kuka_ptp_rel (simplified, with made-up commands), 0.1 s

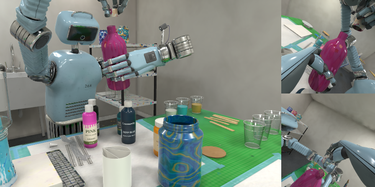R joints 122 52 -40 32 142 -109 -47, 545 -93 484, -12 35 -93, -15 92 36, 27, tips 18 70 126, 26 115 128, 6 114 128, -11 107 123, -28 110 106. L joints 109 30 -60 32 156 -108 3, 524 -60 307, -97 2 -26, -3 98 18, 82, tips 16 -40 129, 25 -138 128, 6 -139 127, -11 -139 122, -27 -137 106. Torso joints 213. Camera 1138 -551 354, -69 69 -19, 71 71 0

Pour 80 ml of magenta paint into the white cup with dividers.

R: PTP_REL {A1 -1.87, A2 1.39, A3 0.67, A4 4.89, A5 0.84, A6 2.37, A7 1.56}
R: GRIP(12.5)
L: PTP_REL {A1 -1.26, A2 1.00, A3 1.03, A4 3.38, A5 -1.90, A6 3.29, A7 4.37}
L: GRIP(67.6)
SET_torso({t1 -0.9})
